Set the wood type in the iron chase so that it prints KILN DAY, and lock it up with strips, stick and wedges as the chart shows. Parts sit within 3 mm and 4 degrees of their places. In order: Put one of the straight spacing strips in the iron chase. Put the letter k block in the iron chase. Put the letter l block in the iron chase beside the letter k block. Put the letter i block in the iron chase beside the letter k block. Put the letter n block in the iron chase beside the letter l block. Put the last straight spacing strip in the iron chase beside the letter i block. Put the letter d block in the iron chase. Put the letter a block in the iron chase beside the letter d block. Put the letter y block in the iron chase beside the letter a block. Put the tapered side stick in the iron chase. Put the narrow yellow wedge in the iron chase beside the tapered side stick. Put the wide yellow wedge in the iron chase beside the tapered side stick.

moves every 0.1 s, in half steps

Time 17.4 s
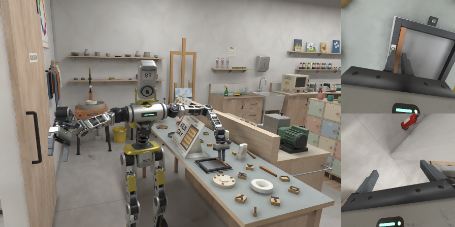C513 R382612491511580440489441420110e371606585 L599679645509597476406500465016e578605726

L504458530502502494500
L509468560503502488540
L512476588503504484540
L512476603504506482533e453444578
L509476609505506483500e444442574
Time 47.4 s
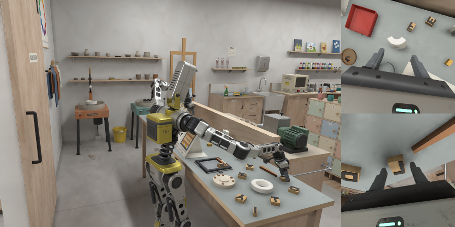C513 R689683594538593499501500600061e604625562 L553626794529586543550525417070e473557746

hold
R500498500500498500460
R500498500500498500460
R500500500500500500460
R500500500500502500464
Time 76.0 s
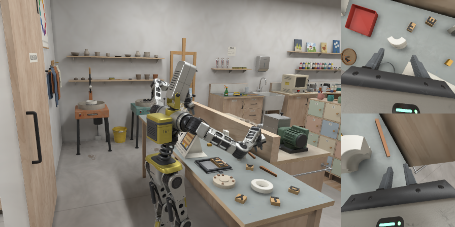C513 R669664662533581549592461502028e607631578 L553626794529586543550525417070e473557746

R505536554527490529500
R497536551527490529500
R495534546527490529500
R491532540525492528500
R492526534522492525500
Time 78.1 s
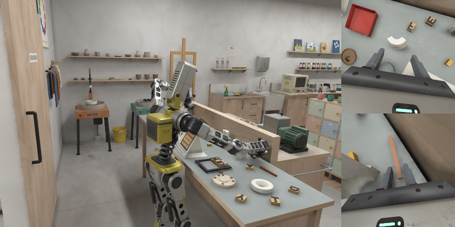C513 R667683680499567574600494506026e606636604 L553626794529586543550525417070e473557746

R500498500500500500500
hold
R500494500
R500466500
R500440500
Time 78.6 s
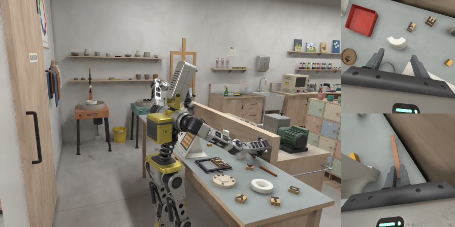C513 R667680680499567574600494506011e607635602 L553626794529586543550525417070e473557746

R500452500
R500480500
hold
hold
R498472484496502494500
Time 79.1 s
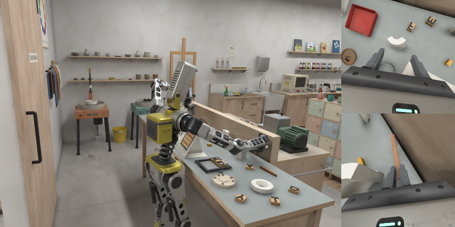C513 R667674680499567574600494506011e608634600 L553626794529586543550525417070e473557746

R495442465490502489500
R489420450486502487500e506486431
R482412446486502487500e505480433
R476408444486500487500e505472434
R474406445488500488500e504466441
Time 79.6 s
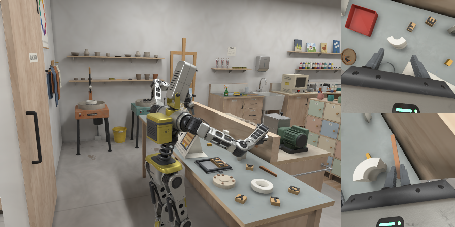C513 R664654668509575566598483506011e609630583 L553626794529586543550525417070e473557746

R467406444489498491500e503464447
R459408445490498493500
R446416448492496494500
R433428449493496497500
R417450451494494499500
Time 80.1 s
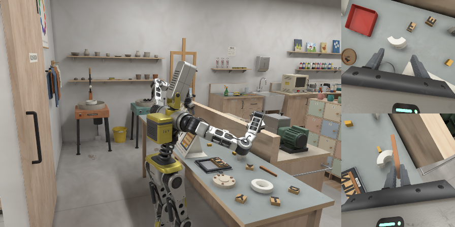C513 R652631654514579559597476509011e608621568 L553626794529586543550525417070e473557746

R404474454496494500500
R398504460497492503500
R396528463498492506500
R399548467501490507500
R404558469503490508500
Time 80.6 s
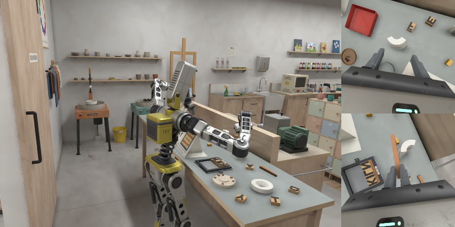C513 R625633643509581558596478515011e598616548 L553626794529586543550525417070e473557746

R408566471504490511500
R412570472505488513500
R416574472507488514500
R419578471509488515500
R423580471511488516500
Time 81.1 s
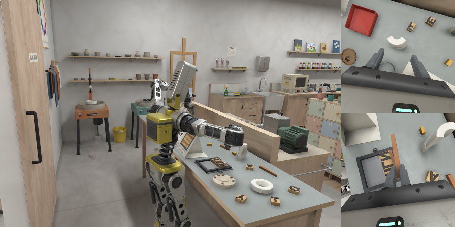C513 R604650636496579561596486523011e585595533 L553626794529586543550525417070e473557746

R427580473512488518500
R435576474514488519500
R447570477513488516500
R465554485510490513500
R478536490507494509500
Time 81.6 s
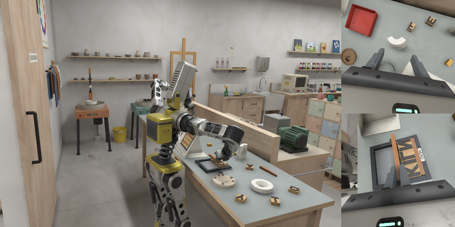C513 R586671629476569569594499533011e584594533 L553626794529586543550525417070e473557746

R491518496
R496506498500498500500
hold
hold
R498506499486498496500
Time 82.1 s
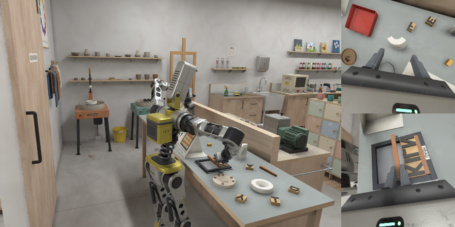C513 R585674628474568569594500535011e584596533 L553626794529586543550525417070e473557746

R496514498475498491500
R499518502482500492500
R500518504
R499520502507500503500
R498520499517500507500
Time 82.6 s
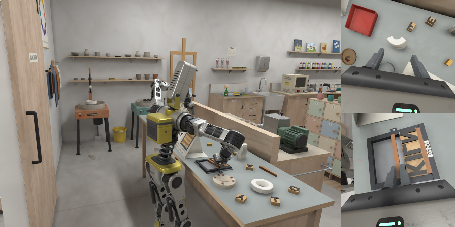C513 R585678629476575562593500536011e586601534 L553626794529586543550525417070e473557746

R501518498517502505500
R503512497512502503500
R503508499506500501500
hold
R500500500
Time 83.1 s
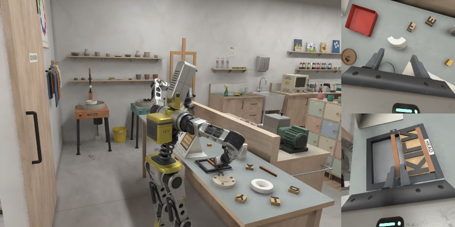C513 R585681629474568569594500535011e586602534 L553626794529586543550525417070e473557746

hold
R501500498500500500510
R500500500500500500503
hold
R500500500
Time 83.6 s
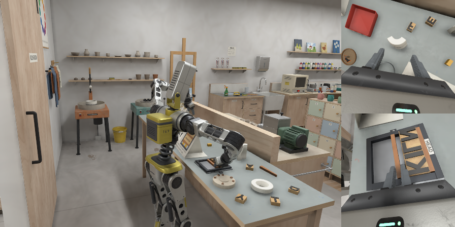C513 R585681628474568569594500535014e586601534 L553626794529586543550525417070e473557746

R500496500
R500478500
R503456497498500499500
R523452488492500492500
R545460476486498483540
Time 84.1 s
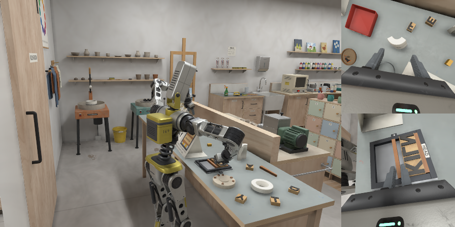C513 R587674627476570567594498535014e584594533 L553626794529586543550525417070e473557746

R571472461480496476540
R591480450474496474540
R601488444473496473520
R604494443473496473500
R604498441473494473500
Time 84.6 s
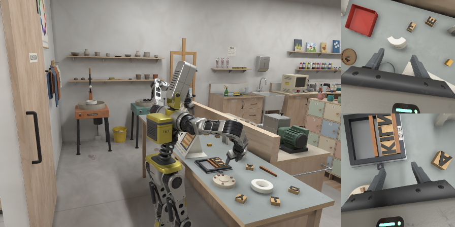C513 R610669614493587549590485540068e583586533 L553626794529586543550525417070e473557746

R605500439472492475500
R604502436471492476500
R604502436470492478500
R602504435469492480500
R600506435469492482500
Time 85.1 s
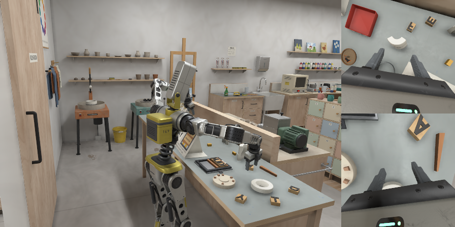C513 R638669598509596525583479552068e586595534 L553626794529586543550525417070e473557746

R601506433469490482500
R601506433469490482500
R599508432470490485500
R596510430468488488500
R594510430467488490500
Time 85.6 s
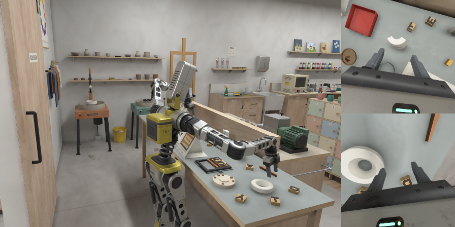C513 R664671579521598499575484565068e592618541 L553626794529586543550525417070e473557746

R592510429467488490500
R585512435470490494500
R573516442474490495500
R551518457480492496500
R532516472485494495500
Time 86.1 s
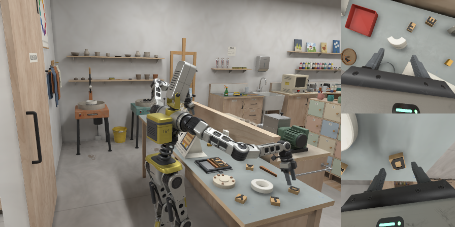C513 R684674563526594478569498573068e600624555 L553626794529586543550525417070e473557746

R516510489
R507504499
hold
hold
R501518498
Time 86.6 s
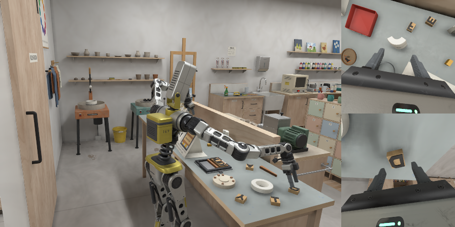C513 R686675561528593475568499574068e601624556 L553626794529586543550525417070e473557746

R503536497499500502500
R503536497
R503524497
hold
R500504500
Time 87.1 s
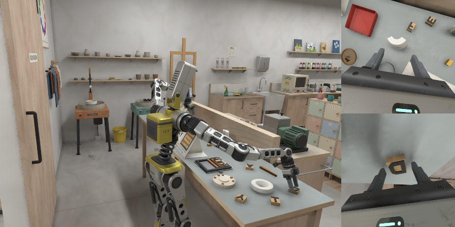C513 R687682560527593475568500574068e602626558 L553626794529586543550525417070e473557746

hold
R500500500500500500460
R500500500500500500460
R500500500500500500460
R500500500500500500490
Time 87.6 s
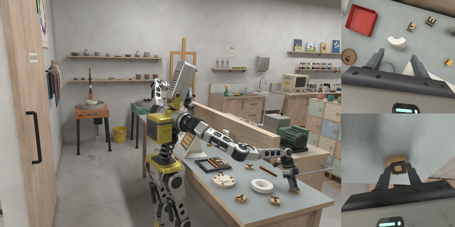C513 R687682561527593475568500574043e602626558 L553626794529586543550525417070e473557746

R500480500500500500490
R500448500500500500490
R500440500
R500466500
hold
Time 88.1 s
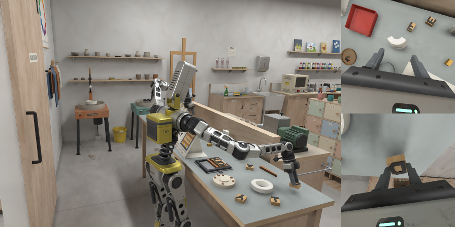C513 R687673561527593475568500574043e602623557 L553626794529586543550525417070e473557746

hold
hold
hold
hold
R484490506504508495500
R468480514508518491500
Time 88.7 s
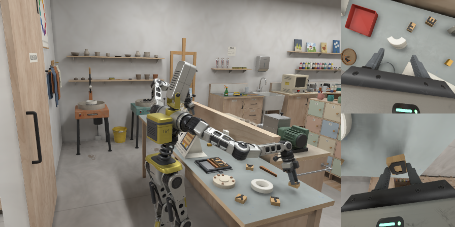C513 R685672562529593475570497571043e601623555 L553626794529586543550525417070e473557746

R450478520514526489500
R439482526517530490500
R435484529517532490500
R434486530517534492500
R432490531516534494500
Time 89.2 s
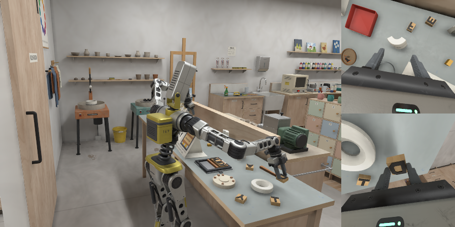C513 R669667569531593480586481547043e592616541 L553626794529586543550525417070e473557746

R429490532518534495500
R428492534518534495500
R428492534517534496500
R428496534516534498500
R430496535515536500500
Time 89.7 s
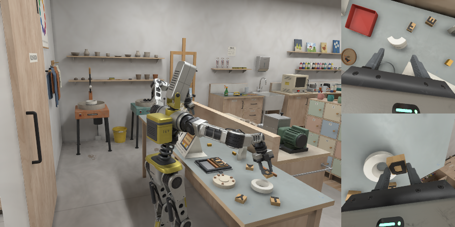C513 R650666578530594484595473515043e587600534 L553626794529586543550525417070e473557746

R429496537514536502500
R428498536514536504500
R429498537514536504500
R430498540513536506500
R430500541510536507500
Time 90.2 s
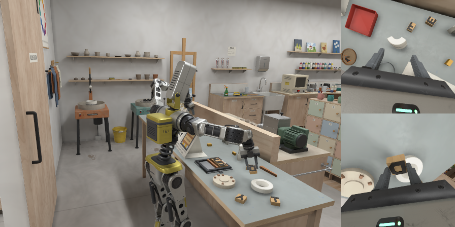C513 R631665588521597487595476480043e585594533 L553626794529586543550525417070e473557746

R430502541509534508500
R431502542509534508500
R431504542507536509500
R431504542506536511500
R433504543503536512500
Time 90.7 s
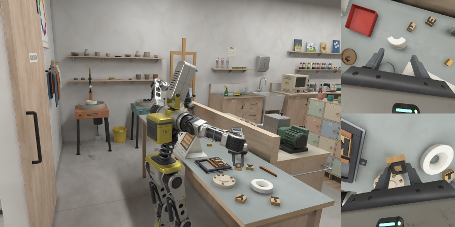C513 R612666599509599489585486449043e588604535 L553626794529586543550525417070e473557746

R433506545503536514500
R434508546502534516500
R435508544500534515500e520568544
R437508545497534516500e525550543
R437508545496534518500e527536544
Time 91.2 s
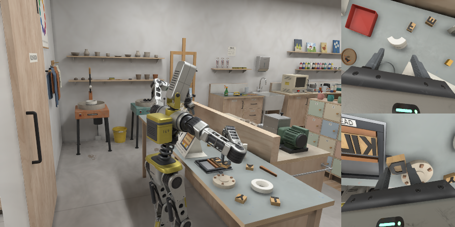C513 R595668611491599488566497425043e593623545 L553626794529586543550525417070e473557746

R437508545496532518500e525528543
R439510545494532519500e526522546
R441512544494532519500e524518545
R448514540492528518500e521516537
R455516533493524517500e516512533
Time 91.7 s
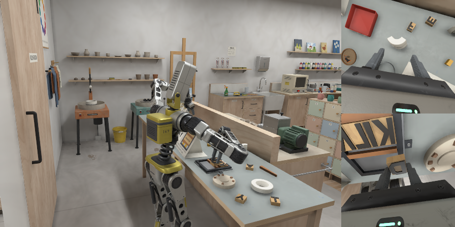C513 R580671622472595487543500410043e599629557 L553626794529586543550525417070e473557746

R470516524494518513500e510506522
R481514514496512509500e504504511
R493508506e501500503
R497504501
hold
hold
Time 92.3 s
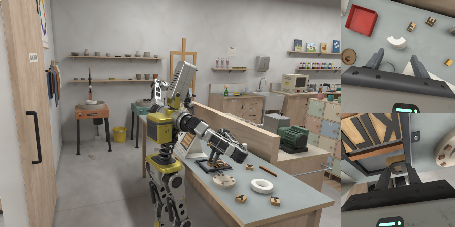C513 R576674624466593487536500407043e601630560 L553626794529586543550525417070e473557746

R503502499503502499500
R503506499
R502516501501502498500
R500524500
R500526500
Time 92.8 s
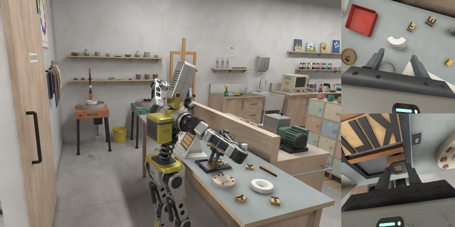C513 R576677624466593488535501406043e600631559 L553626794529586543550525417070e473557746

R504522502
R513514506
R525506509
R521502507
R509504504
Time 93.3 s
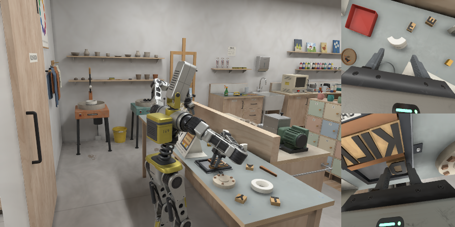C513 R580680626466593488535501406043e600632560 L553626794529586543550525417070e473557746

hold
hold
hold
R500502500500500500510
R500502500500500500505
hold
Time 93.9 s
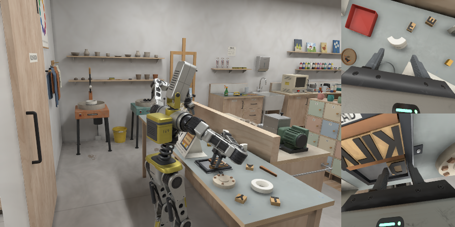C513 R580681626466593488535501406048e600632560 L553626794529586543550525417070e473557746

hold
R500486500
R500464500
R507458503502502494500
R521472507504508486500
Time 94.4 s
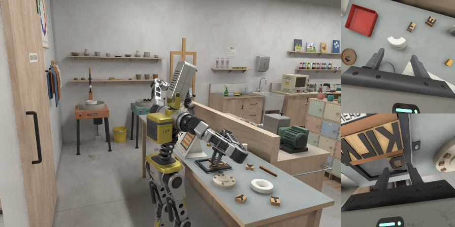C513 R581675626468594489535501406048e601630560 L553626794529586543550525417070e473557746

R535486509503512477527
R546492509504514471500
R552494510505516469500
R556494511505516469500
R559492510505516467500
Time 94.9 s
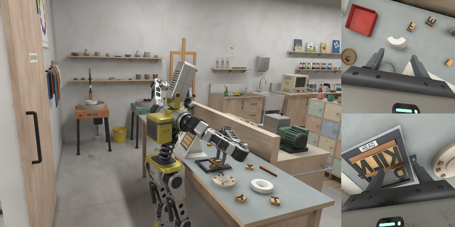C513 R593672629491599495522498402075e602628560 L553626794529586543550525417070e473557746

R560492507505518467500
R561492505505518469500
R561492505505518469500
R564492504503518469500
R564494504501520468500
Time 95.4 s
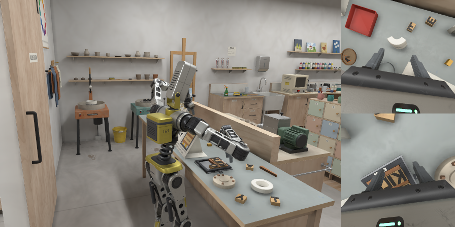C513 R609670630519598499505498400075e602626560 L553626794529586543550525417070e473557746

R564496504500520470500
R565498506500520470500
R567500507500520470500
R567502507498520469500
R567506507498520471500
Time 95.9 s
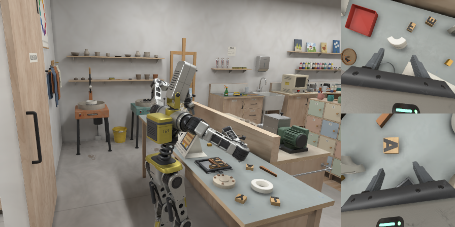C513 R627670632545589492485499401075e604628564 L553626794529586543550525417070e473557746

R567508507495520472500e514500528
R561512505495520472500e518490530
R555514504494518473500e517490531
R541516500495514481500e511494524
R526514500497510486500e507496518
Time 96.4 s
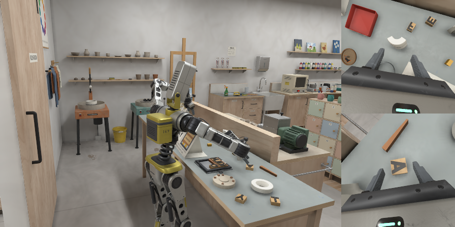C513 R642673633562576479469500405075e607628572 L553626794529586543550525417070e473557746

R513510499498506490500e504498511
R504504500
hold
hold
R507518494499500502500e501496498
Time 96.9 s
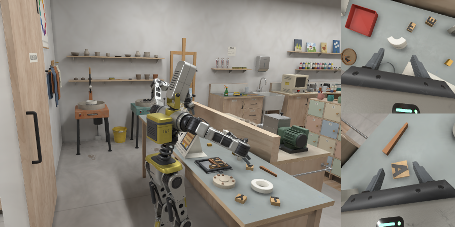C513 R644674633565573477466501406075e608627574 L553626794529586543550525417070e473557746

R513536490e503490497
R512536492
R508524497
R503512499
hold
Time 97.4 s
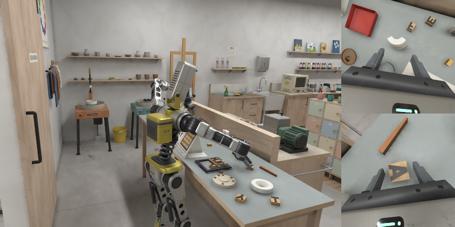C513 R646681631564573477466500406075e608627574 L553626794529586543550525417070e473557746

hold
R500500500502500501460
R500500500500500500460
R500500500500500500460
R499500502500500500490
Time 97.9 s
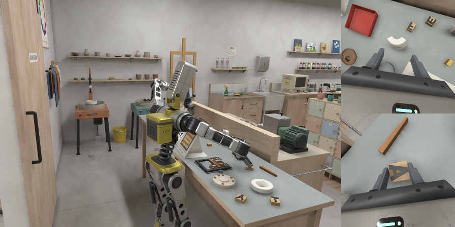C513 R646681631564573477466500406049e608627573 L553626794529586543550525417070e473557746

R499494502499500502490
R500464500500500500490
R500438500500500500500
R500452500
hold
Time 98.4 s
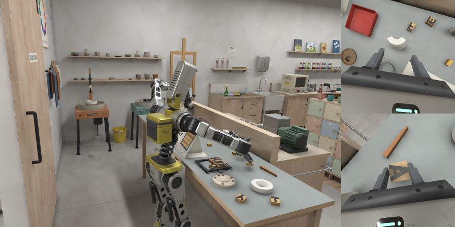C513 R646672632564574477466500406049e609624573 L553626794529586543550525417070e473557746

hold
hold
R500500500
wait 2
R497492501499490506500
R496484505499482513500
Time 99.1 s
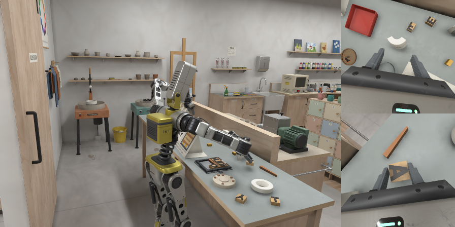C513 R646672632563574478468499405049e609623572 L553626794529586543550525417070e473557746

R490478509498474519500
R485478513498470521500
R482480516500466520500
R479482517501466518500
R474484519501466518500
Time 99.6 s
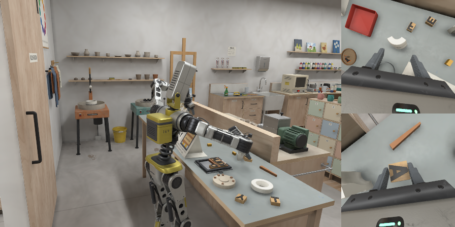C513 R642666635553584494496495400049e609618567 L553626794529586543550525417070e473557746

R474486519499466517500
R472486520502464516500
R472488520503464514500
R469490521503464512500
R469490521504464511500
